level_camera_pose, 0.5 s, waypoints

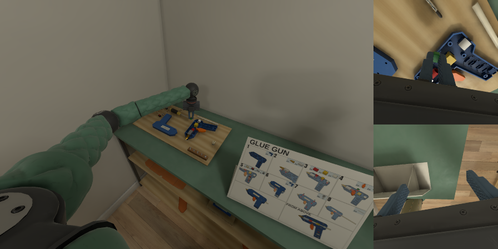R 722 311 272, 0 100 0, 94 0 -34, 110. L 28 597 780, 0 100 0, 100 0 -4, 11. Base. Head 20 40. Camera 1479, 0 65 76, 100 0 0
R681578318500600500594500466110 L507649445500600500600500496011 B500500500 E500500

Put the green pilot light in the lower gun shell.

R680578318 L508650437500600500592500460009
